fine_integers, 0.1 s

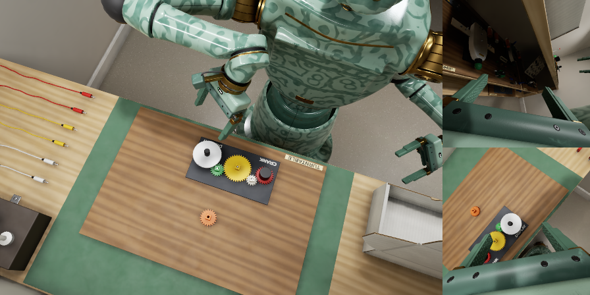R 426 -210 985, 35 -25 -90, -58 -81 0, 100. L 234 366 709, 71 -66 -24, -30 -60 74, 110. Base. Camera 764 -58 1739, -34 -12 -93, -37 93 1
42613,-20958,98538,27967,-9014,6404,9987,23440,36603,70903,19538,1172,10594,11000,0,0,0

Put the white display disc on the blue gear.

done
